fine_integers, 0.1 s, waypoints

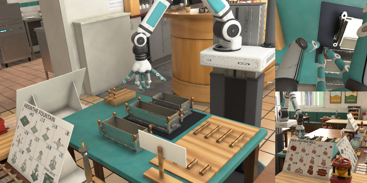R 430 -297 967, 0 1 -100, 78 62 1, 24, tips 0 -20 147, 113 -37 129, 12 16 146, -11 16 147, -113 -37 129. Base. Camera 1520 599 1497, -70 -61 -37, -62 78 -9
43029,-29736,96723,-13610,-28259,-137,2357,0,-1986,14674,11260,-3671,12932,1187,1585,14648,-1149,1600,14654,-11273,-3678,12925,0,0,0

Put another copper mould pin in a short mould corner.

46690,-46130,95798,-16969,-26445,10,2309,0,-2004,14697,11222,-3672,12974,1103,1518,14625,-1117,1559,14672,-11219,-3655,12973,6,-23,-1
